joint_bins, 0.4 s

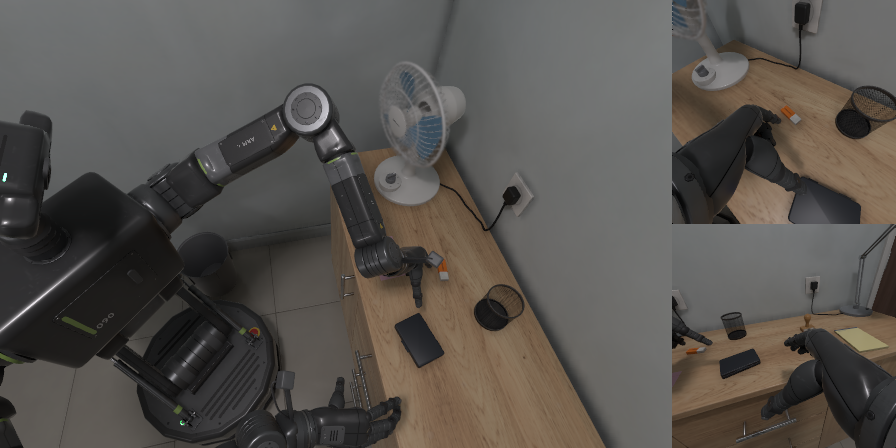R joints 84 18 -88 89 -148 30 -81, 577 146 100, 6 73 -68, 95 18 26, 96, tips 15 -12 123, 21 106 124, 4 106 125, -13 107 122, -28 104 102. L joints -45 134 29 99 72 -68 165, 567 431 86, 51 -4 -86, 19 -97 16, 72, tips 15 12 123, 15 -106 123, 6 -44 75, -10 -40 66, -21 -39 60. Torso joints 211. Camera 585 24 845, -31 47 -83, 83 56 0

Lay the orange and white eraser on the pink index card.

128 128 128 128 128 128 128 255 128 128 128 128 128 128 128 128 128 128 128 128 128 128 128 107 141 122 88 142 106 143 191 128 128 128 128 128 128 128 128 128 128 128 128 128 128 128 128
